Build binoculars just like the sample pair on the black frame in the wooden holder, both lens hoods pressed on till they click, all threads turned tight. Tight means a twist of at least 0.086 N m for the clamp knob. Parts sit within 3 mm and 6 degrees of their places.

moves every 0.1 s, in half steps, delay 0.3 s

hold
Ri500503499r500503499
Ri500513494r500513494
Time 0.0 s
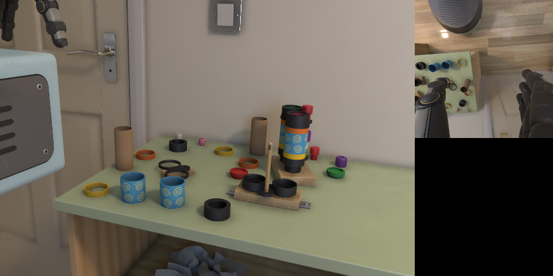C518 R411511447500600500410499544152t500408676i530590678m500590678r470590678e445372362

Ri500520490r500520490
Ri500527483r500527483
Ri500521485r500521485
Ri500514489r500514489
Ri500507494r500507494
hold
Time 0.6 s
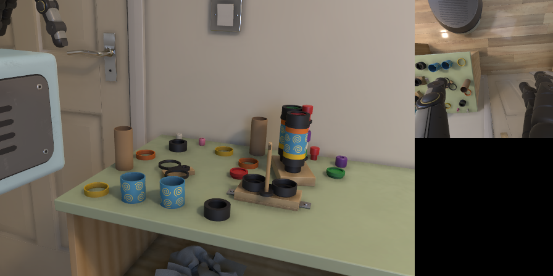C518 R411511447500600500410499544152t500407676i530614665m500590678r470614665e445372362

hold
R510500502t500504500m500497500
R524502503t500507500m500493500
R546506507500504500500t500510500m500490500
R566508510500510500500t500510499m500490499
R586508513500518500500t500503501i500499501m500493502r500499501
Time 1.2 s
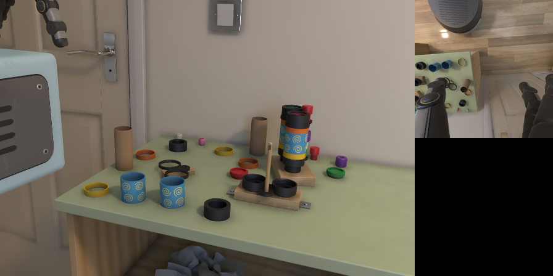C518 R412511447500600500410500543152t500408676i530624657m500589678r470624657e445372362

R601510515500526500500t500518504i500494505m500471504r500494505
R606512515500530500500t500498500i500501500m500499500r500501500
R606512515500530500500t500500498m500504497
R609512517500532500500t500497498m500510497
R609512517500532498500t500513502i500497503m500479501r500497503
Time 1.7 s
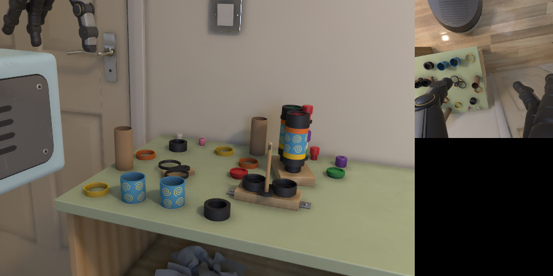C518 R431513451500600500416499554127t500421678i530623658m500571681r470623658e451372362

R609512517500530498500t500501499i500501500m500503499r500501500
R606512515500530500500
R609512517500532500500
R609512517500532498500
R607512517500530498500
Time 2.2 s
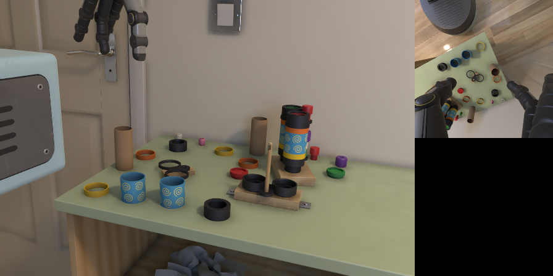C518 R459516455500600500435500576111t500428678i530623658m500562680r470623658e460375365

R607512517500530498500
R600512513500526500500
R588510513502518500500
R566506510502510498500
R546504507
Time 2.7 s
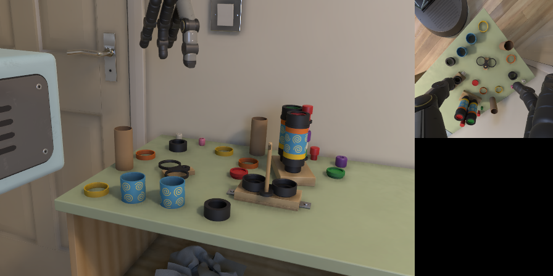C518 R487520460500600500459500591129t500423676i530624658m500576678r470624658e470381370

R524504503
R510500502500500500500
hold
hold
R500502500t500501500m500499500
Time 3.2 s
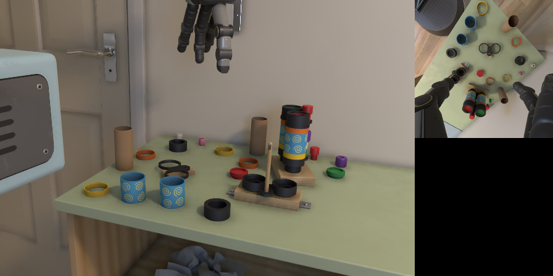C518 R503521463500600500467500594129t500423676i530624658m500576678r470624658e477385373

R512504502t500502500m500496501
R528510505500502500500t500506501i500499501m500490502r500499501
R552516506500508500500t500501501i500501499m500497501r500501499
R572522510500512500500t500499500m500502500
R588528511500518500500t500498499m500504499
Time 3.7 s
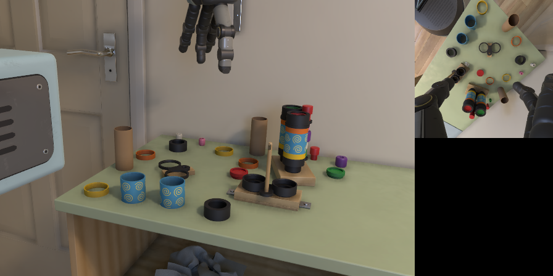C518 R504522463500600500467500595128t500423676i530624658m500575678r470624658e477386373

R597530515500522500500
R603534515502522498500
R603534515502522498500
R600534513500522498500
R593534515500520500500
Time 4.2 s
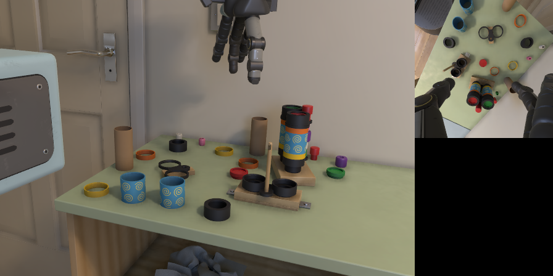C518 R523528466499600500480500598125t500424676i530623658m500573678r470623658e486394378

R578534512502516498500
R560530506502510498500
R532526505
R514522504
R504514500
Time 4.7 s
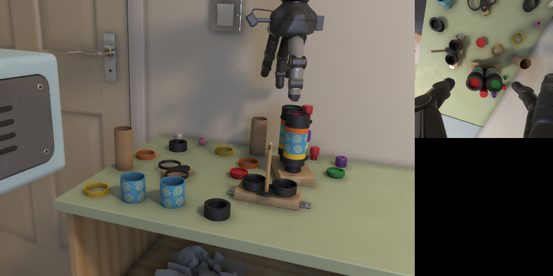C518 R548537470499600500498500600125t500424676i530623658m500573678r470623658e498409385

hold
hold
hold
R500508500
R502518500
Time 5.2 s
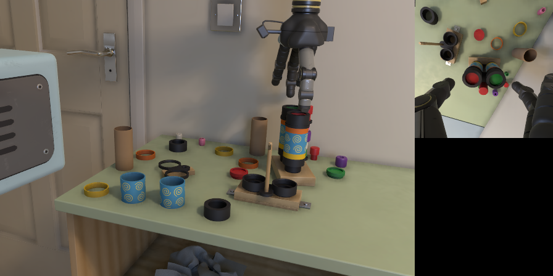C518 R553541471500600500500500600125t500424676i530623658m500573678r470623658e501413386

R502530502
R500534500
R500530500
R500524500t500504500m500499500
R500516500t500508500m500495500
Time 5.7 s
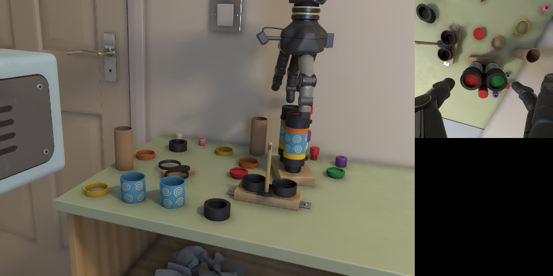C518 R553546471500600500500500600125t500424676i530623658m500573678r470623658e502415387

R500510500t500510500m500492500
Rt500510500m500490500
Rm500489500
Rt500495500m500499500
Rt500502502i500499500m500488501r500499500
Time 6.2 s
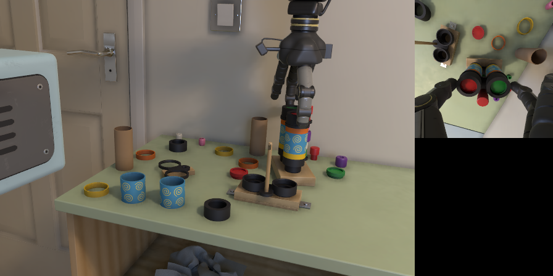C518 R553551471500600500500500600112t500432676i530623658m500567678r470623658e503418389

Rt500512502i500496503m500476500r500496503
R500500498t500519501i500493506m500468498r500493506
Rt500519501i500493505r500493505
Rt500523500i500495504m500466497r500495504
Ri500495503r500495503
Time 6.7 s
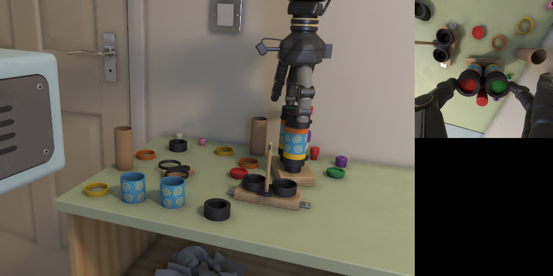C518 R553550471500600500500500600107t500432676i530617664m500562678r470617664e503418389

Ri500494504r500494504
hold
Rt500521500i500494503r500494503
R500496500
R500490498i500496502r500496502
R502480496i500494503r500494503
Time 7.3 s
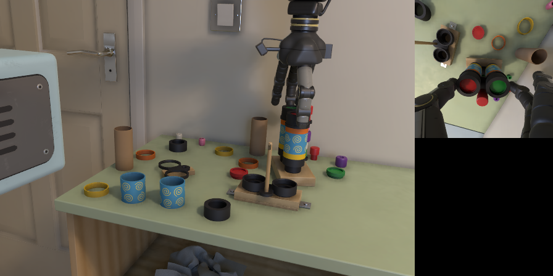C518 R553550471500600500500500600105t500433676i530607670m500562678r470607670e503418389

R504472494
R510470484
R515472470i500496501r500496501
R525474455
R530482445
